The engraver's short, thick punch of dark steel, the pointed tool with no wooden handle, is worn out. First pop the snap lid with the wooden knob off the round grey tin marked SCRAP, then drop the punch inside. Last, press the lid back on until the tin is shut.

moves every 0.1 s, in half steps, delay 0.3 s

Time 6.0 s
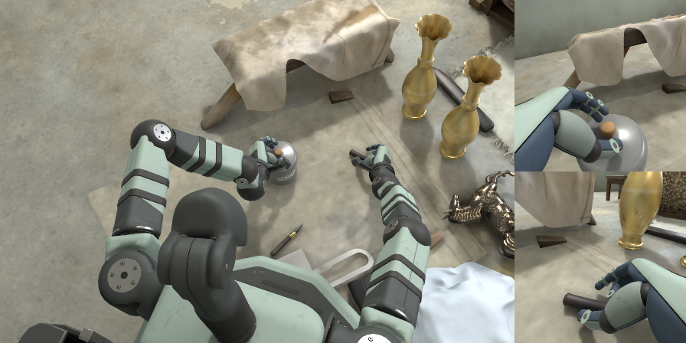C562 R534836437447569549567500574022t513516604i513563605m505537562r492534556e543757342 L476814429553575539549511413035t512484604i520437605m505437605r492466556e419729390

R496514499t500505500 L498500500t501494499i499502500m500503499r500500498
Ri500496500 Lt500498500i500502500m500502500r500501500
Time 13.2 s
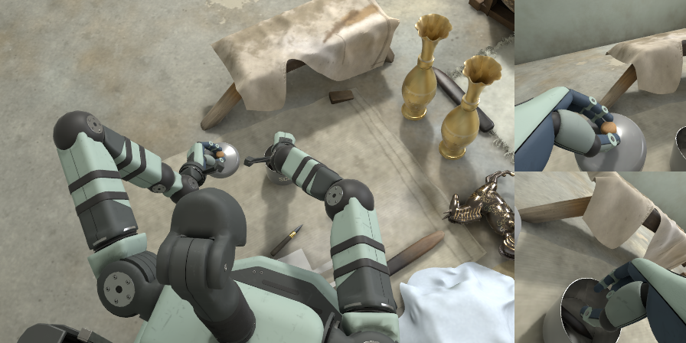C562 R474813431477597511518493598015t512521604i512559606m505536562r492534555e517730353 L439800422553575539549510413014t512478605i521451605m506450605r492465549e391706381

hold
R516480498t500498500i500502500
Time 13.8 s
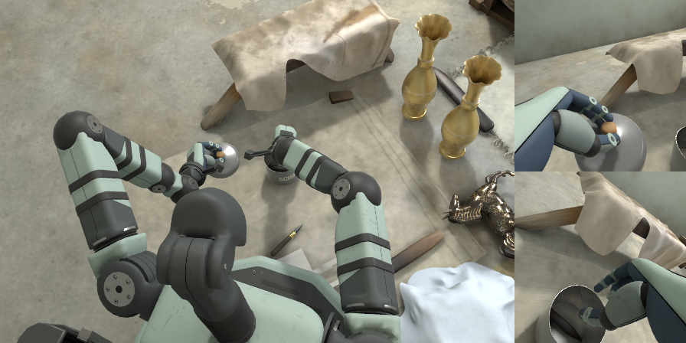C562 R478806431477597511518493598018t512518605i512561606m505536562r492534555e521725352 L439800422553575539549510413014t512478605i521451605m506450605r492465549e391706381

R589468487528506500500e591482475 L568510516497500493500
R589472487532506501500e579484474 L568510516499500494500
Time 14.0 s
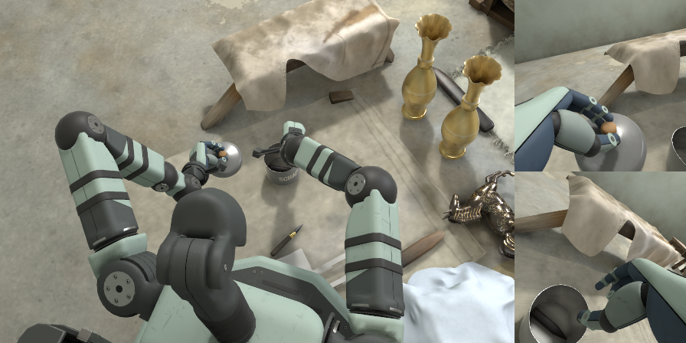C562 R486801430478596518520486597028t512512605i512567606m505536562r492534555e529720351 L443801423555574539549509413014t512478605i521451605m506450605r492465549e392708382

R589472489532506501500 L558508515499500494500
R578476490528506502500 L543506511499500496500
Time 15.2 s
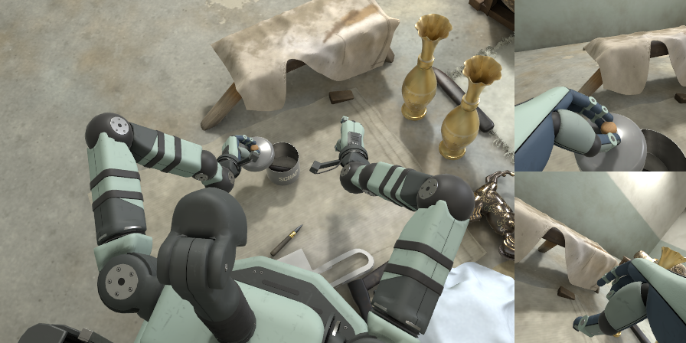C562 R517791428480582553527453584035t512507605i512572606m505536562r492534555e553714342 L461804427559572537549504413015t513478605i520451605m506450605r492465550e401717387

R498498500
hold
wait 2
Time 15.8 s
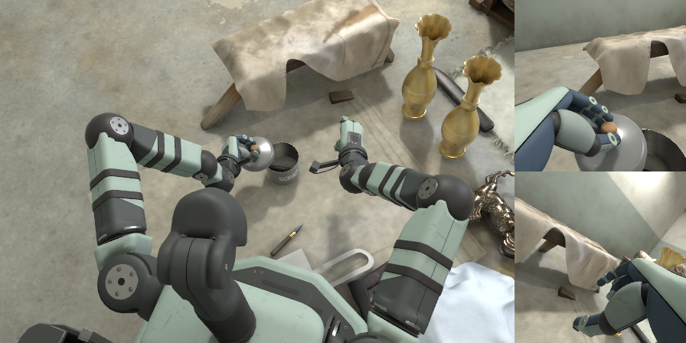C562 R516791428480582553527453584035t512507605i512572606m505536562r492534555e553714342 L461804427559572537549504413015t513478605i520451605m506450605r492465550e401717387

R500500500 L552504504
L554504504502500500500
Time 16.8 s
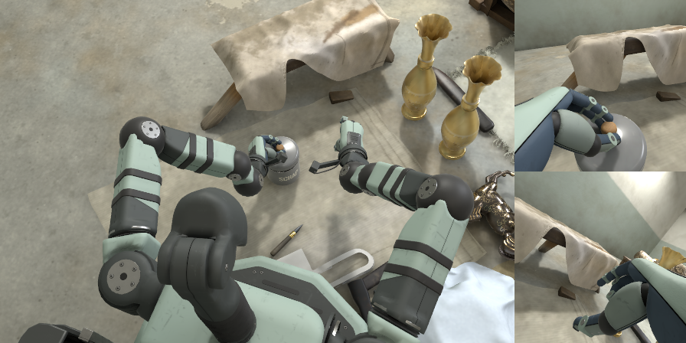C562 R516791428480582553527453584035t512507605i512572606m505536562r492534555e553714342 L477810429559571538549506413015t513478605i520451605m506450605r492465550e415727390

L498514500t500494498
L498510498
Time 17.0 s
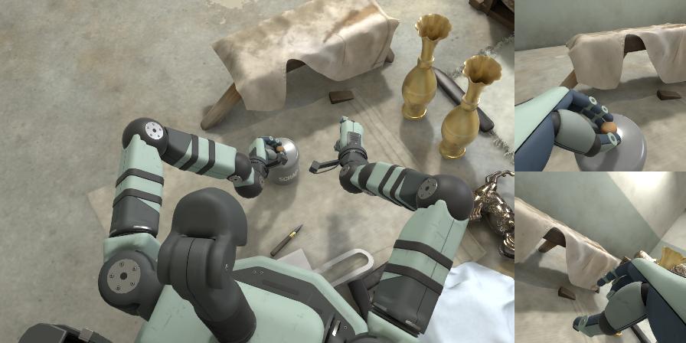C562 R516791428480582553527453584035t512507605i512572606m505536562r492534555e553714342 L478811429559571538549506413015t513478605i520451605m506450605r492465550e416728390

L500508498
L500506500
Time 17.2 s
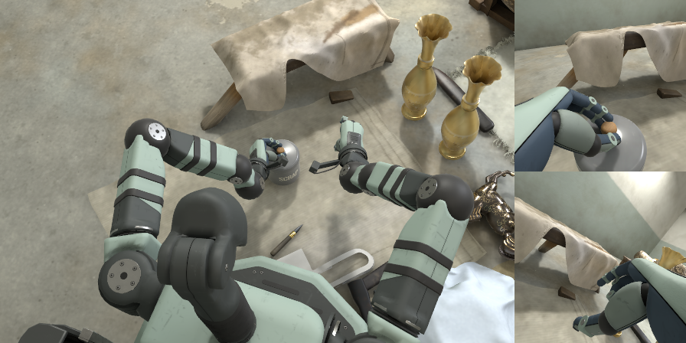C562 R516791428480582553527453584035t512507605i512572606m505536562r492534555e553714342 L477813429559571538549506413015t513478605i520451605m506450605r492465550e416729390

L500506500
L500508500t501493499
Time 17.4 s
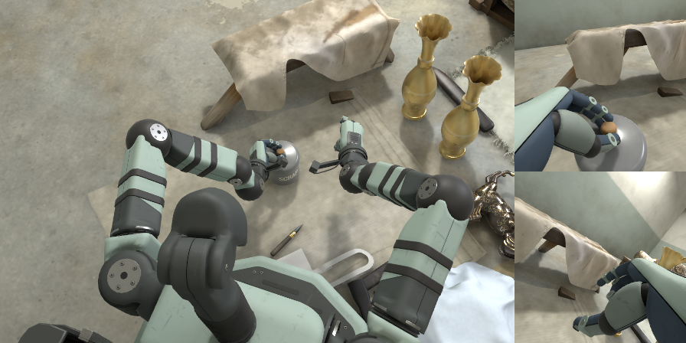C562 R516791428480582553527453584035t512507605i512572606m505536562r492534555e553714342 L477814429559571539549506413015t513478604i520451605m506450605r492465550e417729390

Lt501492499r500500499
L498506498t501491498i499504499
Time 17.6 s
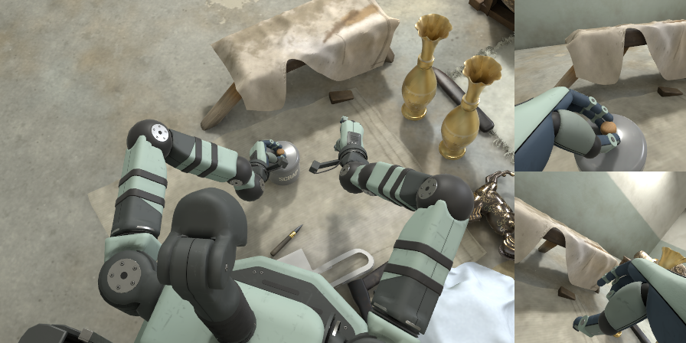C562 R516791428480582553527453584035t512507605i512572606m505536562r492534555e553714342 L477814429559571539549506413014t513478604i520451605m506450605r492465550e417729390

Lr500499499
Lm499502500
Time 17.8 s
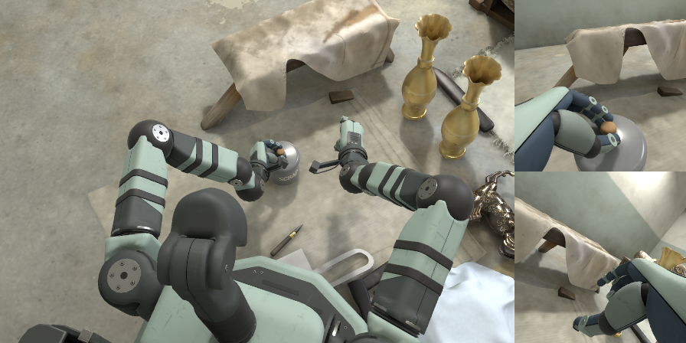C562 R516791428480582553527453584035t512507605i512572606m505536562r492534555e553714342 L477814429559570539549506413014t513477605i520451606m506450605r492465549e418729390

Lt500494499i499503499m499501500
L500504500t500498500i500501500m500501500
L498500500t500501500i500499500m501500500r500501500
Lm500499500
L500498500t500501500i500499500m500498500
L500496500i500499500m500498500
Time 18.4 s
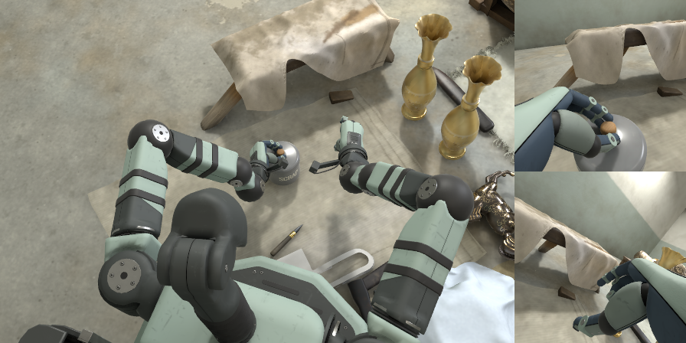C562 R516791428480582553527453584035t512507605i512572606m505536562r492534555e553715342 L478814429559571539549506413015t513478605i520451606m506450605r492464549e417729390

L500494500t500503500i500497500m500496500
L500492500t500506499i500492499m500491500r500500502
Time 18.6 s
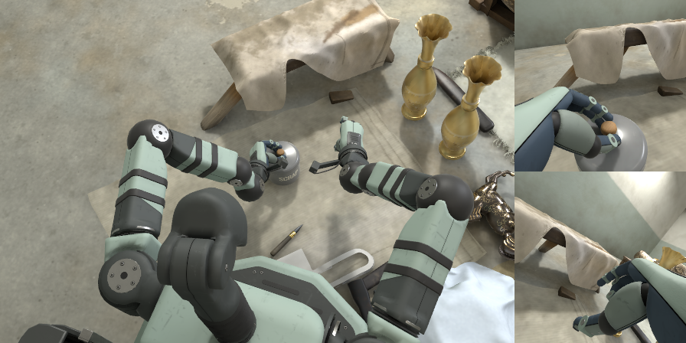C562 R516791428480582553527453584035t512507605i512572606m505536562r492534555e553714342 L477814429559571538549506413017t513479605i520450606m506450605r492465549e417729390

L498490498t500500499i500496500m500497501r500501503
L493488495t500501500i500495500m500496501r500501504
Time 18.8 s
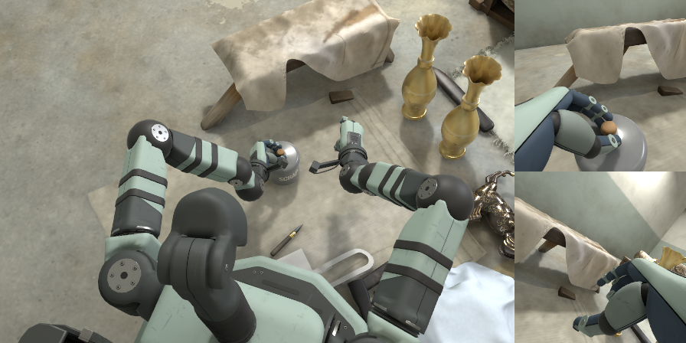C562 R516791428480582553527453584035t512507605i512572606m505536562r492534555e553714342 L477814429559571538549506413019t513480605i520449606m506448605r492465549e417729390

L487482492t500503500i500494500m500495500r500501504
L474470486t500508501i500491500m500491500r500500503
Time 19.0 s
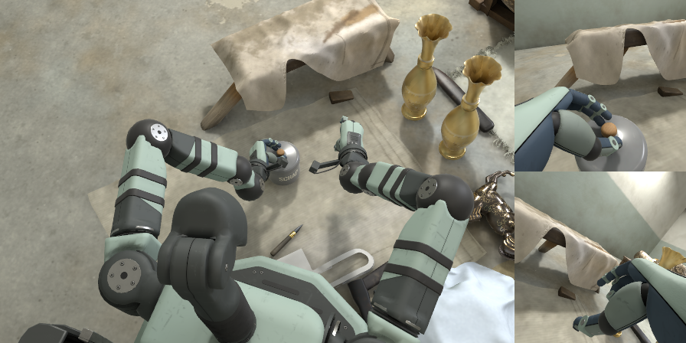C562 R516791428480582553527453584035t512507605i512572606m505536562r492534555e553714342 L477813429559571539549506413027t513483604i520444605m506443605r492466551e417729390

L460456482t500510500i500490500m499490500r500500502
L438446482t500511500i499489500m499489500
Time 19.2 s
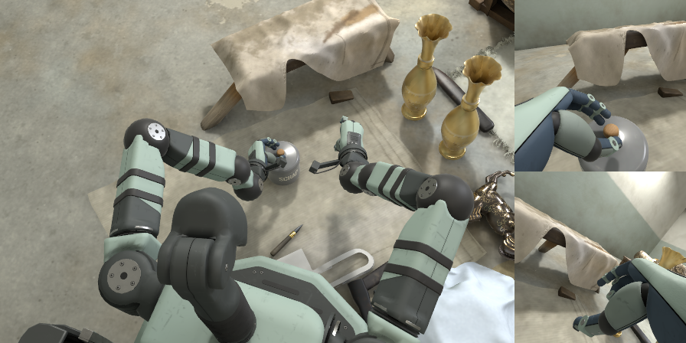C562 R516791428480582553527453584035t512507605i512572606m505536562r492534555e553714342 L476812428559571538549506413029t513483604i520441605m506441605r492466553e415728390

L421442488t500511500i499489500m500489500
L420446492t500511500i500489500m500489500
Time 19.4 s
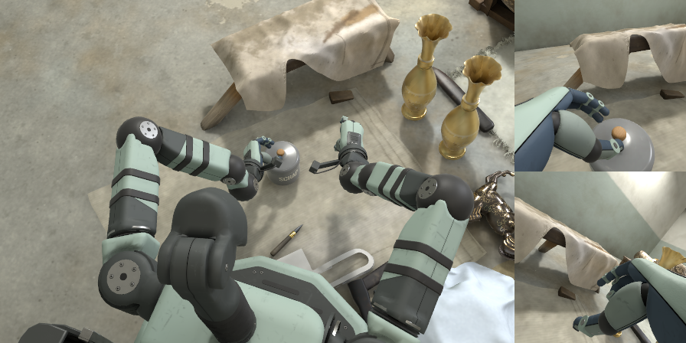C562 R516791428480582553527453584035t512507605i512572606m505536562r492534555e553714342 L470806426559571539549506413045t513491605i520433605m505433606r492466555e410724389

L428452495t500509500i500492500m500491500
L448466496t500504500i500495500
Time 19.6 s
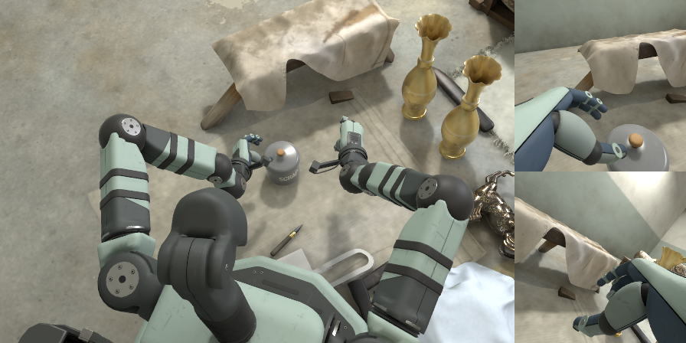C562 R516791428480582553527453584035t512507605i512572606m505536562r492534555e553714342 L461799425559571539549506413059t512498605i520426606m505426606r492466555e401717387

L468478497t500500499
L484490500t500498500
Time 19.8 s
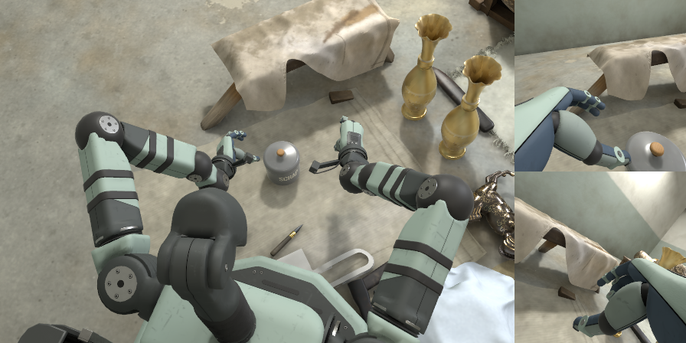C562 R516791428480582553527453584035t512507605i512572606m505536562r492534555e553714342 L455796424559571539549506413069t512503605i520421606m505421606r492466555e394711384

Lt500499500
L500498500
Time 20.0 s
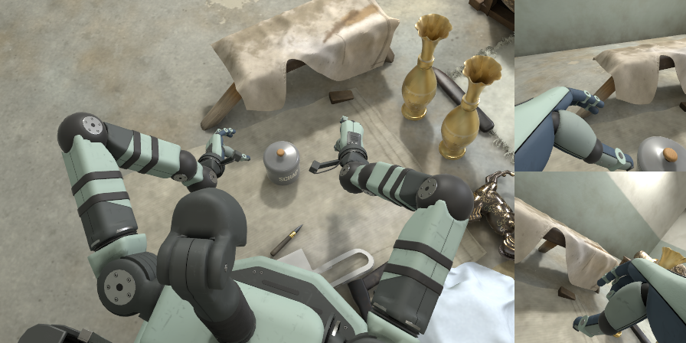C562 R516791428480582553527453584035t512507605i512572606m505536562r492534555e553714342 L451793424559571538549506413072t512503605i520419606m505419606r492466555e390708381

hold
hold
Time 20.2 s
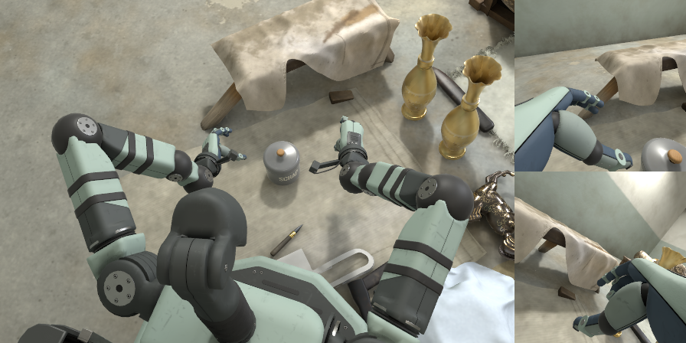C562 R516791428480582553527453584035t512507605i512572606m505536562r492534555e553714342 L451793424559571538549506413071t512502604i520419606m505419605r492466555e389708381

hold
hold
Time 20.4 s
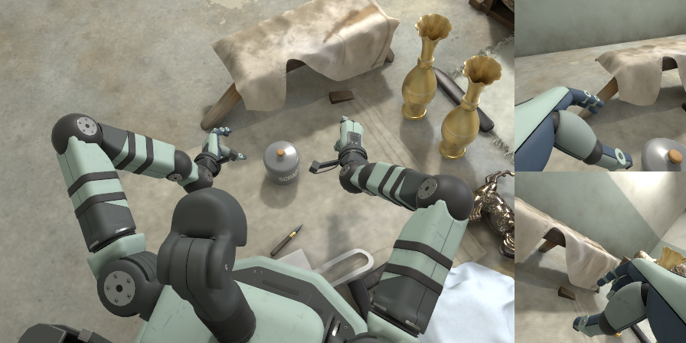C562 R516791428480582553527453584035t512507605i512572606m505536562r492534555e553714342 L451793424559571538549506413071t512502605i520419606m505419605r492466555e389708381

hold
hold
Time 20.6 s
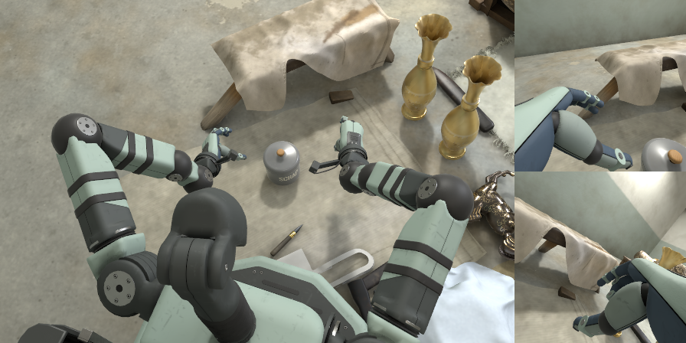C562 R516791428480582553527453584035t512507605i512572606m505536562r492534555e553714342 L451793424559571538549506413071t512502605i520419606m505419605r492466555e389708381

hold
hold
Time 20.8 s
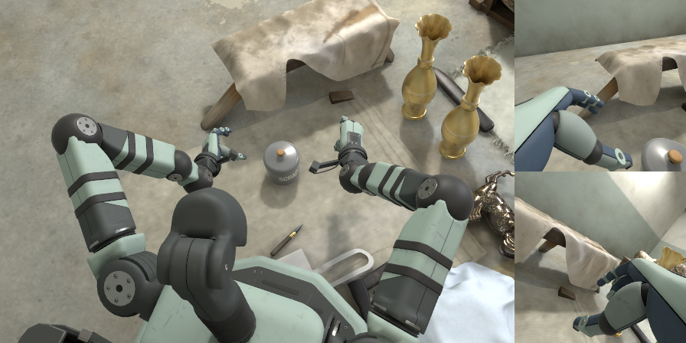C562 R516791428480582553527453584035t512507605i512572606m505536562r492534555e553714342 L451793424559571538549506413071t512502605i520419606m505419605r492466555e389708381

hold
hold
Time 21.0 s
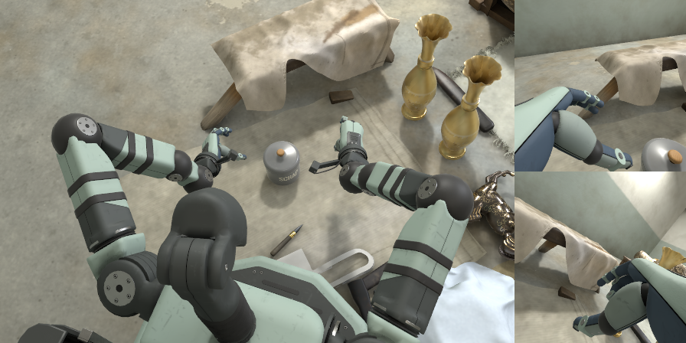C562 R516791428480582553527453584035t512507605i512572606m505536562r492534555e553714342 L451793424559571538549506413071t512502605i520419606m505419605r492466555e389708381

done
